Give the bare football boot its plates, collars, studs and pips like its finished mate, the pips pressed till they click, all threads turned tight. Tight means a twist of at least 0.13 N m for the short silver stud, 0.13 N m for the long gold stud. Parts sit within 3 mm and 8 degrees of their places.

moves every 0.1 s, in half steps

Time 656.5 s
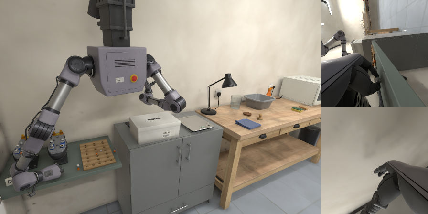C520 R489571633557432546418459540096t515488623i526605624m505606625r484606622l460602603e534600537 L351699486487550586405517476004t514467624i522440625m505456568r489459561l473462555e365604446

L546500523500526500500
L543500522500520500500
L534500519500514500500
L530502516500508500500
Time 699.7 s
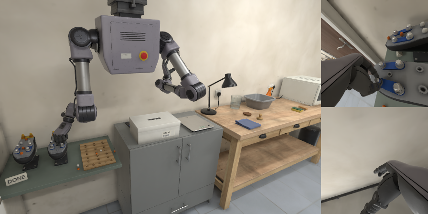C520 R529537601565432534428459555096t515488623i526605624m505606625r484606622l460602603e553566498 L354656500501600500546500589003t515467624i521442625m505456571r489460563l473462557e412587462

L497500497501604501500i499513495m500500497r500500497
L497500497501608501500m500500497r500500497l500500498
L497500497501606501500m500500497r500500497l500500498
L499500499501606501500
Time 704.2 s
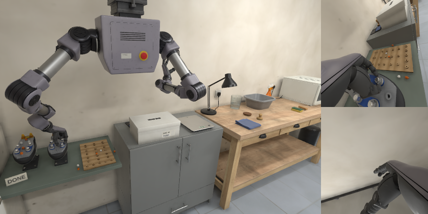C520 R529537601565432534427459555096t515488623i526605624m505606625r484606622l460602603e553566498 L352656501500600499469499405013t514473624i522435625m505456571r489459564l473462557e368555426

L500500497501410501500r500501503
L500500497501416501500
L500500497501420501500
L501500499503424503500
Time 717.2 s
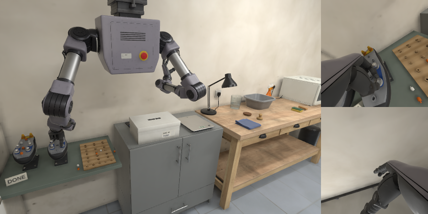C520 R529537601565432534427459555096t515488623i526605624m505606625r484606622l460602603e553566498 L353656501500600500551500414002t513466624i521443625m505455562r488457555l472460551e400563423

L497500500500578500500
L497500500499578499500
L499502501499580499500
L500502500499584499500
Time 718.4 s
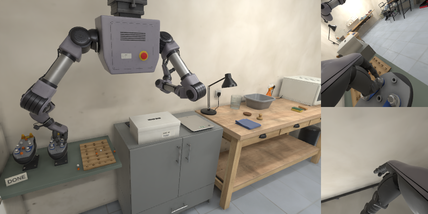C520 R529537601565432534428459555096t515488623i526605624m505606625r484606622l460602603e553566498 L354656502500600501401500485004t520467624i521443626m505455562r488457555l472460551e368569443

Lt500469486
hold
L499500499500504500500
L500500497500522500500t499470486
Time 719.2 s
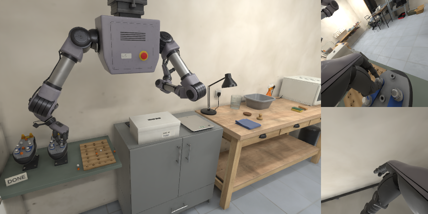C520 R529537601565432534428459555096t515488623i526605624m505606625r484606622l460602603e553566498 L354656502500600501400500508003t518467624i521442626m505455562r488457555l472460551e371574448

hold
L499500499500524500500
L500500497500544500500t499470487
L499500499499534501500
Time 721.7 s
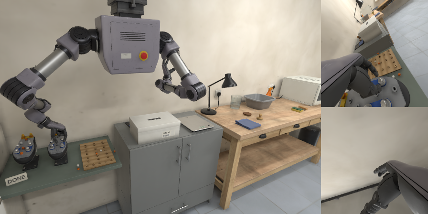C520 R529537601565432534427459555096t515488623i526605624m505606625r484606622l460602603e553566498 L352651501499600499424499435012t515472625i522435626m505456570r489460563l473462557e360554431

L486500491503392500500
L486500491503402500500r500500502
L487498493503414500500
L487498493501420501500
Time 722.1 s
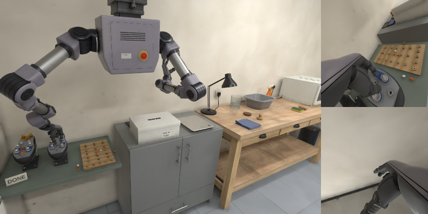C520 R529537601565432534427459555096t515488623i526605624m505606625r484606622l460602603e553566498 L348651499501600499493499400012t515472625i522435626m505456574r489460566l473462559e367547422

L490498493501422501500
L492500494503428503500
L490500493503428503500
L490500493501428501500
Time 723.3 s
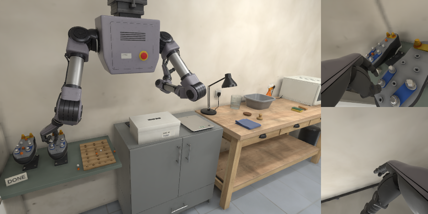C520 R529537601565432534428459555096t515488623i526605624m505606625r484606622l460602603e553566498 L342650494500600501598500520012t515472625i522435626m505456574r489460566l473462559e407573434

L499504499497394500500
L501508499499394499500
L503516503499392499500
L501522504497394497500
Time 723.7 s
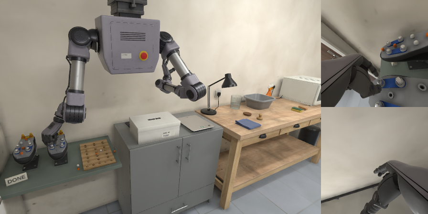C520 R529537601565432534427459555096t515488623i526605624m505606625r484606622l460602603e553566498 L342653494499600501547500588012t515472625i522435626m505456574r489460566l473462559e404583451

L501522504497392497500
L500516503499408499500
L501508501500450497500
hold
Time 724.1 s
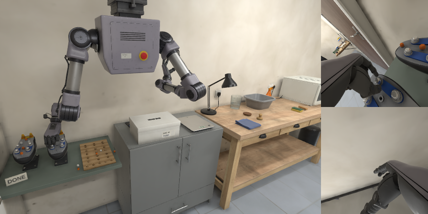C520 R529537601565432534427459555096t515488623i526605624m505606625r484606622l460602603e553566498 L342656494499600500496500600012t515472625i522435626m505456574r489460566l473462559e393586461

hold
hold
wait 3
L499500499t501496500i500504500
Lt500494500i499506500
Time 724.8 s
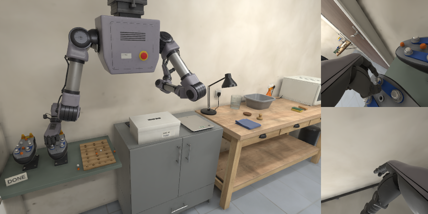C520 R529537601565432534428459555096t515488623i526605624m505606625r484606622l460602603e553566498 L342656494500600500497500600011t515471625i522436626m505456574r489460566l473462559e392586461

Lt500494500i499506500
L500500500500502500500t500499500i499506500
Lt501495498i500505498
L501500499500506500500t501489497i499510496m500500498r500500498l500500498
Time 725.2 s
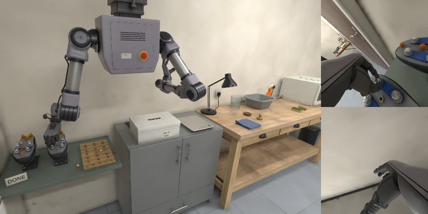C520 R529537601565432534428459555096t515488623i526605624m505606625r484606622l460602603e553566498 L342656494500600500498500600006t515469625i521441626m505456574r489460566l473462559e392586461

L500500500500528500500t502484495i499514494m500500497r500500497
L500500500500556500500t502484495m500500497r500500497l500500497
L500502497500584500500i499514494m500500497r500500497
L500500497500600500500m500500497r500500497l500500498
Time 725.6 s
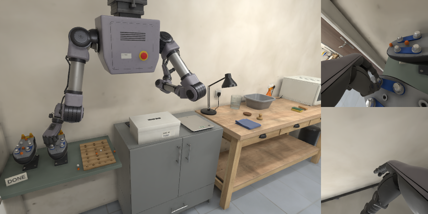C520 R529537601565432534428459555096t515488623i526605624m505606625r484606622l460602603e553566498 L342656494501600500535499594003t514467624i521442625m505456570r489459562l473462556e399585457

L500500497500606503500i499514495m500500497r500500497l500500498
L497500497501610501500
L497500497501610501500m500500497r500499497l500499498
L497500497501612501500
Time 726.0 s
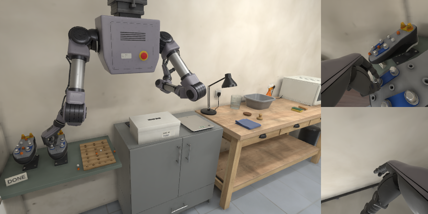C520 R529537601565432534428459555096t515488623i526605624m505606625r484606622l460602603e553566498 L341656494501600500591500541003t514468624i521443625m505456567r488459559l473462554e408578441

L497500500501608501500i499513495m500500497r500499497l500499498
L497500500500608500500
L497500500501610499500m500499498r500499499l500499498
L497500500501608499500
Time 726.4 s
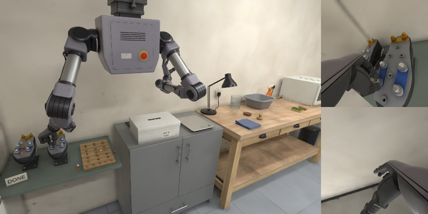C520 R529537601565432534427459555096t515488623i526605624m505606625r484606622l460602603e553566498 L341656494500600499593500463004t514468624i521443625m505456564r488458556l472461552e400566425

L497500500503590500500
L497500500503570500500
L497500500501560499500
L497500500499558499500
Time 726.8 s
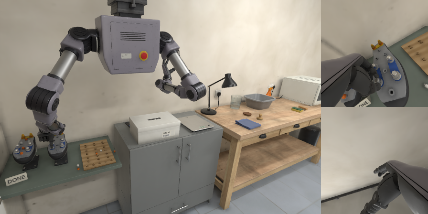C520 R529537601565432534427459555096t515488623i526605624m505606625r484606622l460602603e553566498 L340656494500600500558500418004t515467624i521443625m505455563r488457556l472460551e388558420

L497500500500558500500
L497500500500560500500
L497500500500560500500
L497502500499562499500
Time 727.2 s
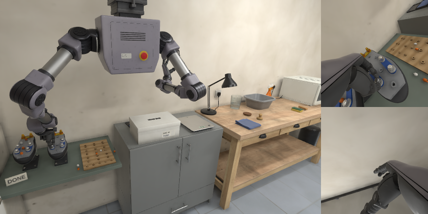C520 R529537601565432534427459555096t515488623i526605624m505606625r484606622l460602603e553566498 L340656495499600500519500402004t515467624i521442626m505455563r488457556l472460551e375552420

L499500501499562499500
L499500501499562499500
L499500501499568499500
L500500503499584499500
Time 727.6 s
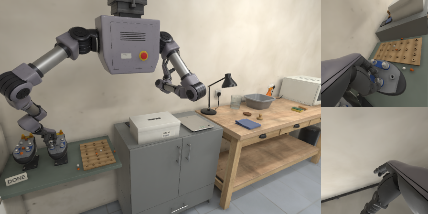C520 R529537601565432534428459555096t515488623i526605624m505606625r484606622l460602603e553566498 L341656495499600500479500402004t515467624i521442626m505455563r488457556l472460551e360547426

L500500503499600499500
L500500503500610497500
L500500503500610497500
L501500501499612499500
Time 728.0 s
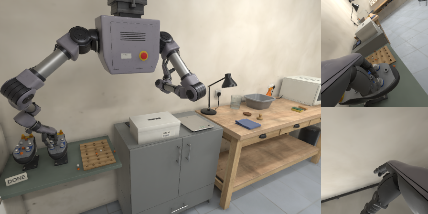C520 R529537601565432534428459555096t515488623i526605624m505606625r484606622l460602603e553566498 L341656495500600501414500449004t515467624i521442626m505455563r488457556l472460551e357557437

L501500501497612500500
L501500501497608500500
L501500501497608500500
L501500501499610501500
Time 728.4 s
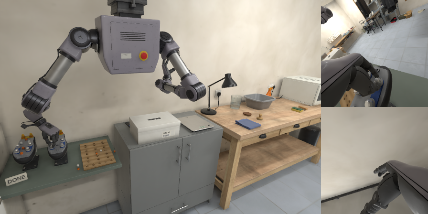C520 R529537601565432534428459555096t515488623i526605624m505606625r484606622l460602603e553566497 L342656495500600501404500528003t514467624i521442626m505455563r488457556l472460551e365572451

L501500501499600501500
L501500501497562500500
hold
hold
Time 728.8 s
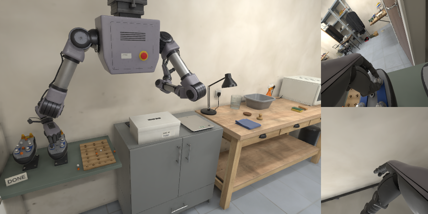C520 R529537601565432534428459555096t515488623i526605624m505606625r484606622l460602603e553566498 L342656495501600500427500568003t514467624i521442626m505455563r488457556l472460551e374580458

hold
Lt501490497i499510496
L500500503500498500500t501497499i500503499
L500500503500486500500t500501500i500499500
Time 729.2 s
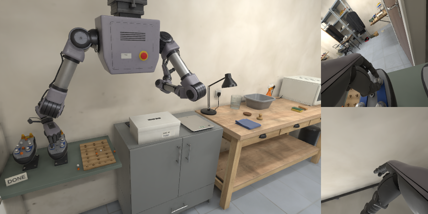C520 R529537601565432534428459555096t515488623i526605624m505606625r484606622l460602603e553566498 L342656495500600500426500567005t515467624i522441626m505455563r488457556l472460551e374580458

L500500503501470501500
L499500501501440501500t500501500
L499500501500412500500t500501500i500500499
L496500501501398499500t500504500i500498500
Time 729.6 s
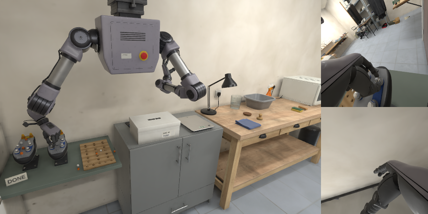C520 R529537601565432534427459555096t515488623i526605624m505606625r484606622l460602603e553566498 L342656496499600500403499523008t514469624i522438626m505455563r488457556l472460551e366574452

L496500501501394499500t501505500i501495499m500501504r500501503l500501503
L496498499501396499500t501504500m500500506r500502506l500501504
L497498497501394499500t500501500i500498500m500500506r500502507l500501505
L497500497503394500500t500499500m500500506r500501505l500501505
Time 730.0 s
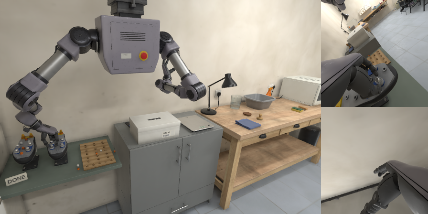C520 R529537601565432534427459555096t515488623i526605624m505606625r484606622l460602603e553566498 L341656496500600499414499449013t515473624i522434625m505456569r489460563l473461556e358559439

L497500497503394500500m500501505r500500504l500501504
L497500497503394500500l500501503
L499502496500398500500
L500502497500414500500m500500501
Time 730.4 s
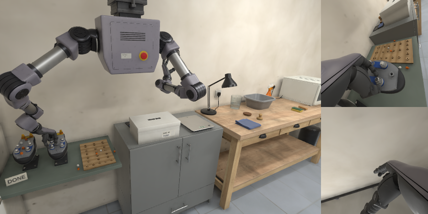C520 R529537601565432534427459555096t515488623i526605624m505606625r484606622l460602603e553566498 L340656495501600499471499404012t515472624i522435626m505457574r489460566l473463559e358548428

L501500499501430501500
L500500497503436503500
L500500497503438503500
L501500499501440501500
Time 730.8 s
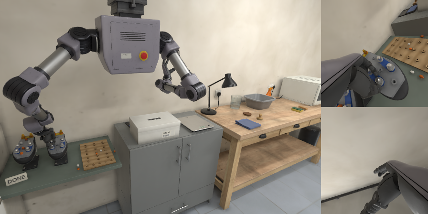C520 R529537601565432534428459555096t515488623i526605624m505606625r484606622l460602603e553566498 L340656495501600500517500402012t515472624i522435626m505456574r489460566l473463559e371551421

L501500499500440503500
L501500499500440503500
L504500499501438501500
L503502500501436501500
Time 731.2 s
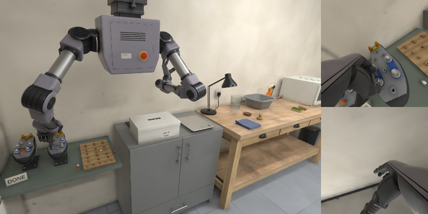C520 R529537601565432534428459555096t515488623i526605624m505606625r484606622l460602603e553566498 L340656494501600500558499418012t515472624i522435626m505456574r489460566l473463559e386557420

L501502499501436501500
L500502500500422500500
L501500499500408500500
L503500500500396500500
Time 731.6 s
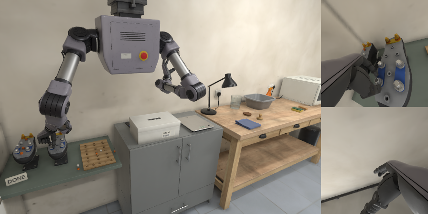C520 R529537601565432534428459555096t515488623i526605624m505606625r484606622l460602603e553566498 L340656494501600500594499466012t515472624i522435626m505456574r489460566l473463559e398565424

L503500500499394501500
L503500500499394501500
L504500501499394501500
L503500500499396499500
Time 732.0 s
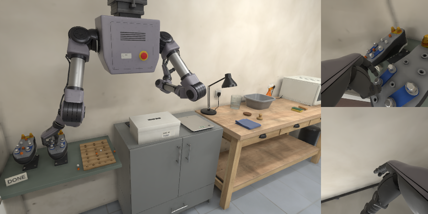C520 R529537601565432534428459555096t515488623i526605624m505606625r484606622l460602603e553566498 L341656494500600501591500542012t515472624i522435626m505456574r489460566l473463559e408577439

L503500500499396499500
L504500501499396499500
L504502504499396499500
L501502504499396499500
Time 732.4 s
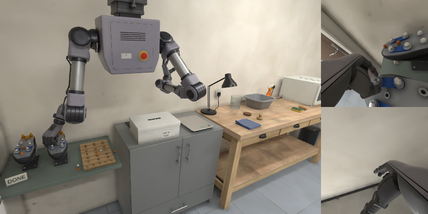C520 R529537601565432534427459555096t515488623i526605624m505606625r484606622l460602603e553566498 L342656494499600501536500593012t515472624i522435626m505456574r489460566l473463559e402585455

L500500503499400496500
L500498500499430496500
hold
hold
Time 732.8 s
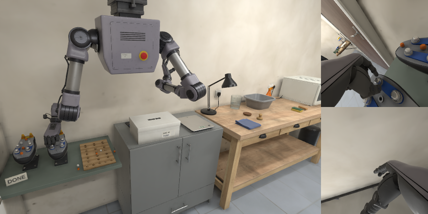C520 R529537601565432534427459555096t515488623i526605624m505606625r484606622l460602603e553566498 L342656494500600500497500600012t515472624i522435626m505456574r489460566l473463559e392586461

hold
L499500501500500500500
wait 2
Lt500498500i500503500
Lt500496500i499505500
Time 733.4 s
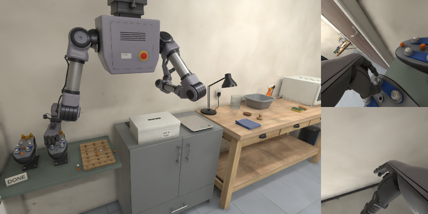C520 R529537601565432534428459555096t515488623i526605624m505606625r484606622l460602603e553566498 L342656494500600500497500600012t515472624i522435626m505456574r489460566l473463559e392586461

Lt500496500i499505500
Lt500496500i499506500
L500500500500502500500t501500500i500502500
L500500500500508500500t501495499i500506498m500500499r500500499l500500499
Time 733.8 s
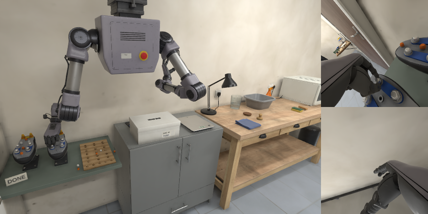C520 R529537601565432534428459555096t515488623i526605624m505606625r484606622l460602603e553566498 L342656494500600500497500600006t515469625i522440626m505456574r489460566l473463559e392586461

L500500500500530500500t501490497i499510496m500500497r500500497l500500498
L499502499500556500500t501488496i499512495l500500497
L500502497500580500500t501488496i499512495m500500497r500500497
L500500497500598500500t501488496m500500497r500500497l500500498
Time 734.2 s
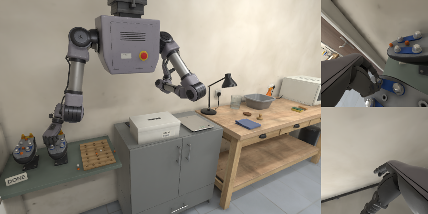C520 R529537601565432534428459555096t515488623i526605624m505606625r484606622l460602603e553566498 L341656494500600500534500594004t515468624i521442625m505456571r489459563l473463557e399586457

L500500497500610500500t502487496i499512495m500500497l500500498
L499500499501610501500m500500497r500500497l500500498
L497500497501612501500i499512496m500500497l500500498
L497500497501610501500m500500497r500499497l500499498
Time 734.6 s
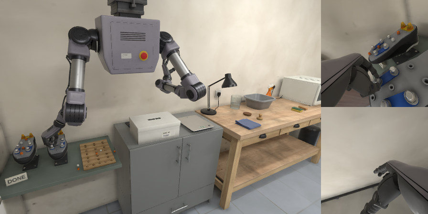C520 R529537601565432534428459555096t515488623i526605624m505606625r484606622l460602603e553566498 L341656494501600499591500541003t515468624i521442625m505456567r489459559l473463554e408579442

L497500500501610501500
L497500500500610500500t501486496m500500497r500499498l500499498
L497500500501610499500
L497500500501608499500
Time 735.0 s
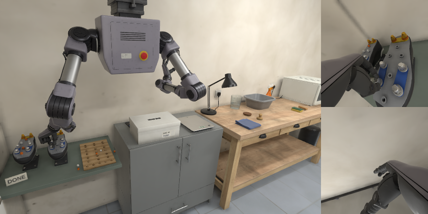C520 R529537601565432534427459555096t515488623i526605624m505606625r484606622l460602603e553566498 L341656494500600499593499463003t514468624i521443625m505456564r488458556l473461552e400566426

L497500500503590500500t502486496m500499499r500499499l500499499
L497500500503570500500
L497500500501560499500
L497500500500560500500
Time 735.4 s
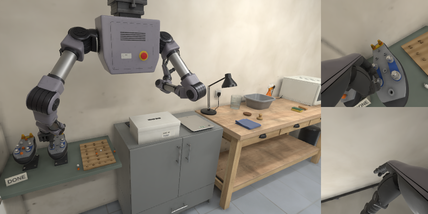C520 R529537601565432534427459555096t515488623i526605624m505606625r484606622l460602603e553566498 L341656494500600500562500422004t514467624i521442625m505455563r488457556l472461551e389559420

L496500501500560500500
L496500501499558499500
L497500500499558499500
L497500500500560500500
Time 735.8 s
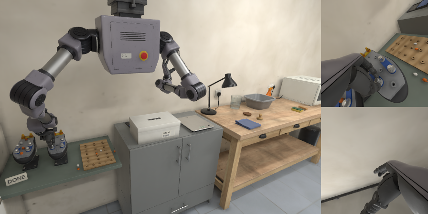C520 R529537601565432534427459555096t515488623i526605624m505606625r484606622l460602603e553566498 L340656495499600500518500402004t515467624i521442625m505455563r488457556l472460551e375552421

L499500501499562499500
L499500501499564499500
L499500501499566499500
L499500504499584499500
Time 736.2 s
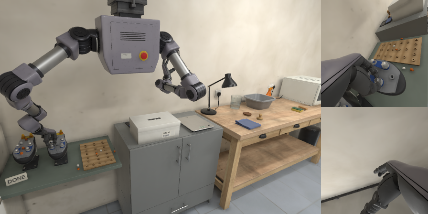C520 R529537601565432534428459555096t515488623i526605624m505606625r484606622l460602603e553566498 L341656495499600500473499404003t515467624i521442625m505455563r488457556l472460551e360547426

L499500504500602497500
L500500503500610497500
L500500503499610499500
L501500504499610499500
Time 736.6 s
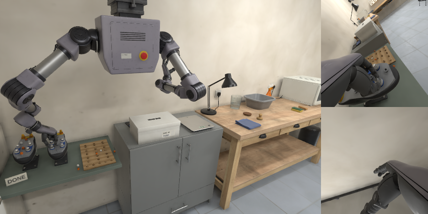C520 R529537601565432534428459555096t515488623i526605624m505606625r484606622l460602603e553566498 L341656495499600501414500449003t515467624i521442625m505455563r488457556l472460551e357557437

L503500503499612499500
L501500501497610500500
L501500501499610501500
L501500501499608501500
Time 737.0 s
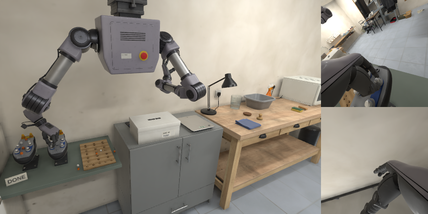C520 R529537601565432534428459555096t515488623i526605624m505606625r484606622l460602603e553566498 L341656495500600501404499528003t515467624i521442625m505455563r488457556l472460551e365572451

L501500501497598500500
L503500503497562500500
hold
hold
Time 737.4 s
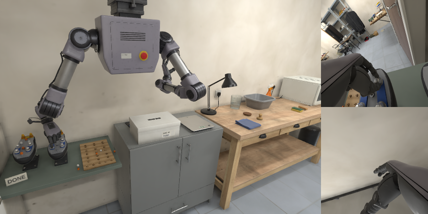C520 R529537601565432534428459555096t515488623i526605624m505606625r484606622l460602603e553566498 L342656495500600501427500568003t515467624i521442625m505455563r488457556l472460551e374580458

hold
Lt501491498i499509497l500499500
L500500503500498500500t500497499i500503499l500499500
L500500503500486500500t500501500i500499500l500501500
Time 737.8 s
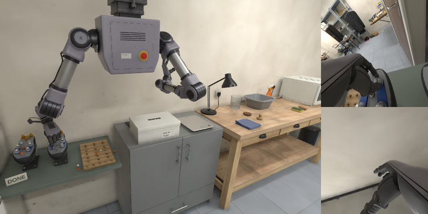C520 R529537601565432534428459555096t515488623i526605624m505606625r484606622l460602603e553566498 L342656495500600500426500567004t515467624i522441626m505455563r488457556l472460551e374580458

L500500503500470500500l500501500
L499502501500440500500t500501500
L499502501500412500500t500501500i500500499
L496498501500398500500t500504500i500498500
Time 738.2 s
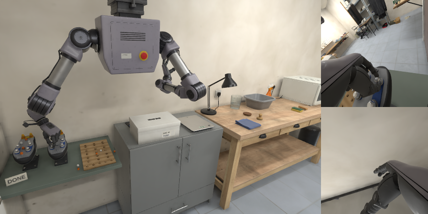C520 R529537601565432534427459555096t515488623i526605624m505606625r484606622l460602603e553566498 L342656496499600500403499523008t514469624i522438626m505455563r488457556l472461551e366574453

L497498500501396499500t500504500i500497500
L497498500503394500500
L496500499503394500500t501500500i500498500m500501504r500501504l500501503
L496500499503396500500m500501506r500501505l500501504
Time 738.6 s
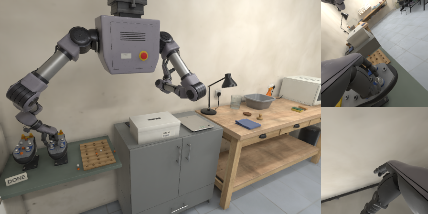C520 R529537601565432534427459555096t515488623i526605624m505606625r484606622l460602603e553566498 L341656496499600499414499449011t515472624i522436626m505456565r488458558l473461553e358560439

L497500497501394499500m500500506r500501506l500502505
L499500496501396499500t500500501m500500506r500501505l500501505
L499500496501400501500m500500505r500501505l500500504
L499500496501412501500t500501500m500500504
